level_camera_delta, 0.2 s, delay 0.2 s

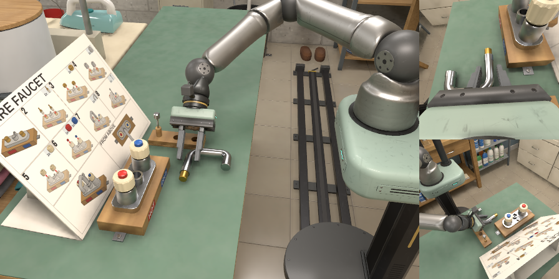R -59 616 708, -13 63 -76, -99 0 17, 34. Camera 644, -1 62 78, 100 1 0

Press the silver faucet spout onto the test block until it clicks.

R498509489500500500500
